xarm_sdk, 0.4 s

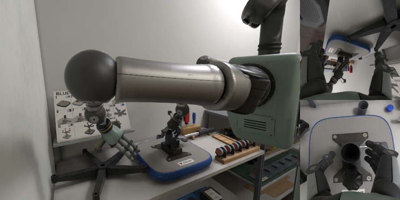R 560 -102 170, 54 -19 -82, -31 -95 2, 78, tips 0 -48 145, 23 47 147, 0 48 147, -23 47 147. L 523 291 223, 7 -54 -84, 99 13 0, 126, tips 0 76 145, 23 -74 147, 0 -74 147, -23 -74 147. Base. Camera -57 690 568, 69 -70 -17, -71 -70 -2
right.set_servo_cartesian([560.0, -102.3, 170.1, 178.9, -35.0, -17.3])
right.set_gripper_position(527)
right.move_thumb(0.0, -48.2, 144.9)
right.move_index(23.0, 46.6, 146.8)
right.move_middle(0.0, 47.7, 146.8)
right.move_ring(-23.0, 46.8, 146.7)
left.set_servo_cartesian([523.1, 290.7, 222.8, 180.0, 32.9, 97.6])
left.set_gripper_position(850)
left.move_thumb(0.0, 75.7, 144.9)
left.move_index(23.0, -74.0, 146.6)
left.move_middle(0.0, -74.0, 146.6)
left.move_ring(-23.0, -74.0, 146.6)
base.move(0.0, 0.0, 0.0)

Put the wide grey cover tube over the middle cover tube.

right.set_servo_cartesian([594.6, -128.6, 208.3, 178.7, -33.9, -15.5])
right.set_gripper_position(530)
right.move_thumb(0.0, -48.2, 145.6)
right.move_middle(0.0, 47.7, 146.9)
right.move_ring(-23.0, 46.3, 147.1)
left.set_servo_cartesian([523.2, 290.7, 222.6, 179.9, 32.9, 97.6])
base.move(0.1, 0.0, 0.0)
